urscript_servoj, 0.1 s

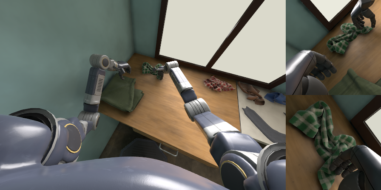R joints -1 53 -32 38 21 -50 7, 698 -61 792, 0 0 -100, 97 26 0, 38, tips 15 20 124, 21 74 126, 4 73 125, -12 74 122, -28 76 109. L joints 33 35 -33 96 33 -84 -14, 555 194 922, 8 -3 -100, -90 42 -9, 52, tips 15 -13 124, 21 -80 125, 4 -80 125, -13 -81 122, -28 -83 109. Torso joints 571. Base. Head 8 58. Camera 103 10 1418, 52 7 -85, 14 -99 0
servoj([-0.0171, 0.9323, -0.5646, 0.6625, 0.3688, -0.8768, 0.1222]) # right
rq_move(153) # right
set_thumb([0.015, 0.020, 0.124]) # right
set_index([0.021, 0.074, 0.126]) # right
set_middle([0.004, 0.073, 0.125]) # right
set_ring([-0.012, 0.074, 0.122]) # right
set_little([-0.028, 0.076, 0.109]) # right
servoj([0.5724, 0.6072, -0.5791, 1.6806, 0.5812, -1.4600, -0.2441]) # left
rq_move(116) # left
set_thumb([0.015, -0.013, 0.124]) # left
set_index([0.021, -0.080, 0.125]) # left
set_middle([0.004, -0.080, 0.125]) # left
set_ring([-0.013, -0.081, 0.122]) # left
set_little([-0.028, -0.083, 0.109]) # left
set_torso([0.571])
set_base([0.000, 0.000, 0.0000])
set_head([0.1387, 1.0114])

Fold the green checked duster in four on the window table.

servoj([-0.0257, 0.9281, -0.5619, 0.6271, 0.3700, -0.8391, 0.1163]) # right
rq_move(154) # right
set_index([0.021, 0.073, 0.126]) # right
set_ring([-0.013, 0.075, 0.122]) # right
set_little([-0.027, 0.077, 0.109]) # right
set_index([0.021, -0.081, 0.125]) # left
set_little([-0.028, -0.082, 0.109]) # left
set_base([0.000, 0.000, -0.0002])
set_head([0.1370, 1.0109])
